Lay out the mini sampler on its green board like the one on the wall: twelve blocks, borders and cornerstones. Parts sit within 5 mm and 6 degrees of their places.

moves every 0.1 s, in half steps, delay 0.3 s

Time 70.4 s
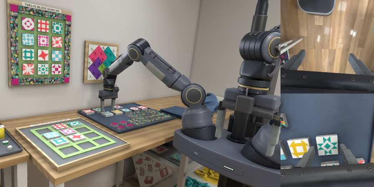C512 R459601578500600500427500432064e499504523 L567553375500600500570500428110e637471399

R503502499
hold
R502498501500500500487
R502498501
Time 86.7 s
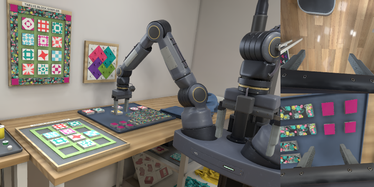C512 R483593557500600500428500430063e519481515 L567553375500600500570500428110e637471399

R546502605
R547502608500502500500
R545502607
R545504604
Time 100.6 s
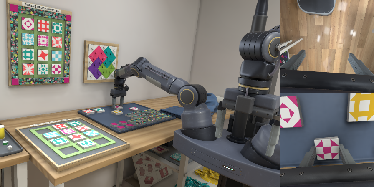C512 R471605621500600500429500429056e504526553 L567553375500600500570500428110e637471399

R502464450
R499470420
R500478400e489426419
R499482388e495428415
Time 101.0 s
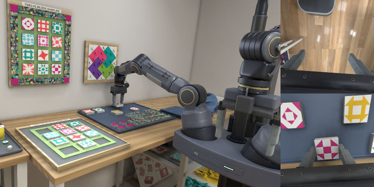C512 R471598616500600500429500429056e503518548 L567553375500600500570500428110e637471399

R501484385e505430418
R501488385e512436426
R500490382e519440429
R501492385e523448435
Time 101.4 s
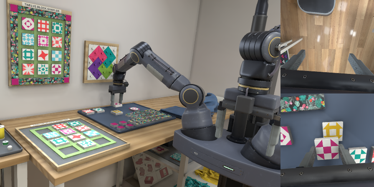C512 R470594595500600501430500429056e503503531 L567553375500600500570500428110e637471399

R500492386
R501494385
R501494385
R500496386
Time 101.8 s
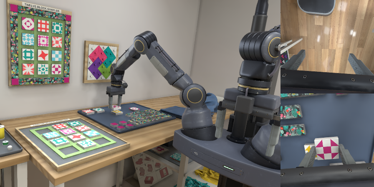C512 R470593571500600501429500429056e508491517 L567553375500600500570500428110e637471399

R499496384
R500498386
R501500385
R501500385
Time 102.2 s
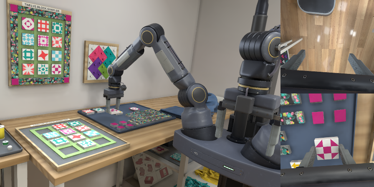C512 R469592547500600501429501429056e514483507 L567553375500600500570500428110e637471399

R500500382e520488450
R500500386e515492447
R500502382e514496444
R498504386497498501500e514500444
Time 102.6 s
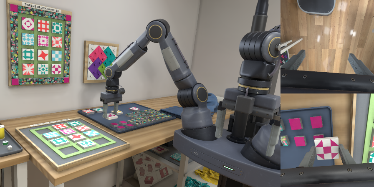C512 R469593524500600501429501429056e519480498 L567553375500600500570500428110e637471399

R500506386e512504444
R499506384e509508440
R501508385500500500500e508510439
R500510400
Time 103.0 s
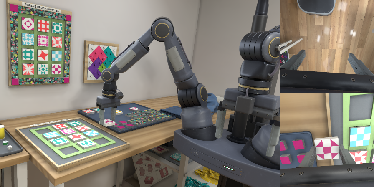C512 R469594500500600500430500429056e522480486 L567553375500600500570500428110e637471399

R501510416
R501512440
R501512458
R499508479
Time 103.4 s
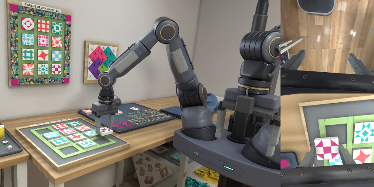C512 R468596479500600500430500429056e524482475 L567553375500600500570500428110e637471399

R501502494
hold
hold
hold
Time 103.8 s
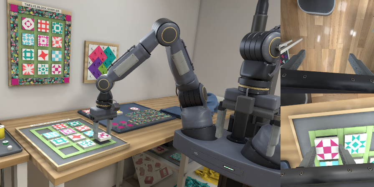C512 R468598473500600500430500429056e523484471 L567553375500600500570500428110e637471399

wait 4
R501508503
R499518502
R499522502
R499518502500500500510
R502510501500500500508
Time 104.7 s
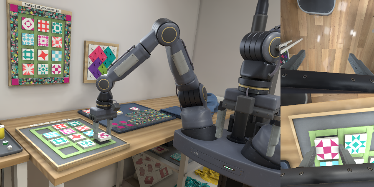C512 R468599473500600500430500429056e522484471 L567553375500600500570500428110e637471399

hold
hold
hold
hold
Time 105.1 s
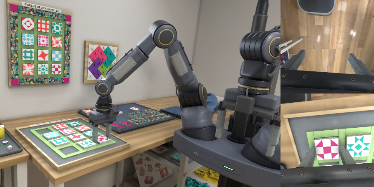C512 R468602473500600500430500429065e521486470 L567553375500600500570500428110e637471399

R502482501
R504468506
R514464527
R525474553500500500475
R537482578
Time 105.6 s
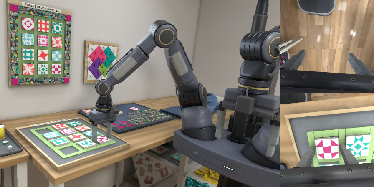C512 R468599473500600500430500429064e522484471 L567553375500600500570500428110e637471399

R545488594500498500500
R551492605
R552494608
R551498610
